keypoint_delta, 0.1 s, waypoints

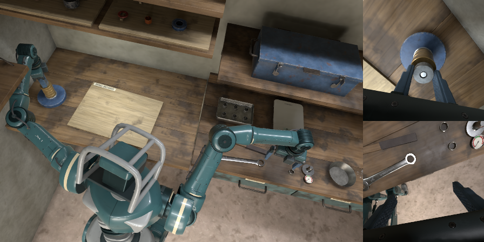R 510 1023 428, 0 100 0, 94 0 -34, 110. L -604 1080 840, -2 100 0, -34 -1 94, 37. Base. Camera 2096, 7 86 51, 100 -8 0

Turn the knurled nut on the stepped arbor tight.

R500501500 L501499501535501488463499507 B499500500
